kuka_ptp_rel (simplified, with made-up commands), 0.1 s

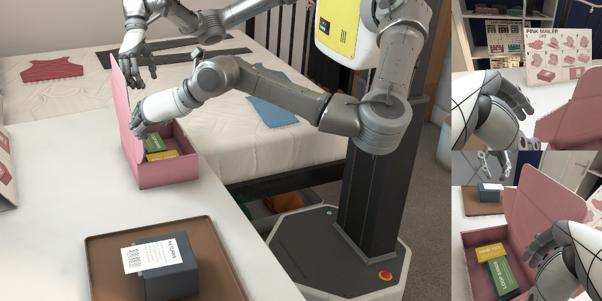R joints 45 35 -23 101 72 -83 12, 663 -129 986, -24 24 -94, 72 69 -1, 62, tips 11 4 134, 25 83 135, 6 81 135, -11 84 131. L joints 45 56 -38 105 63 -53 65, 724 204 1018, 0 -61 -79, -100 -3 2, 34, tips 14 -24 134, 25 -75 135, 7 -75 135, -12 -76 131. Torso joints 733. Base. Camera 948 1263 1578, -31 -80 -51, -94 35 1

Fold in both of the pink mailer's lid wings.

R: PTP_REL {A1 -0.27, A2 0.54, A3 1.04, A4 -0.47, A5 -0.35, A6 0.15, A7 2.72}
R: GRIP(47.5)
R: SET_thumb({thumb_x 0.6, thumb_y 3.4, thumb_z -0.1})
R: SET_index({index_x 0.0, index_y 2.6, index_z 0.0})
R: SET_middle({middle_x 0.0, middle_y 1.4, middle_z 0.0})
R: SET_ring({ring_x 0.0, ring_y 2.6, ring_z 0.1})
L: PTP_REL {A1 -0.31, A2 -0.40, A3 0.29, A4 -0.35, A5 -0.33, A6 0.60, A7 0.55}
L: GRIP(27.7)
L: SET_thumb({thumb_x -0.9, thumb_y 8.4, thumb_z 2.0})
L: SET_index({index_x 0.8, index_y -2.8, index_z 1.0})
L: SET_middle({middle_x 1.0, middle_y -1.6, middle_z 1.0})
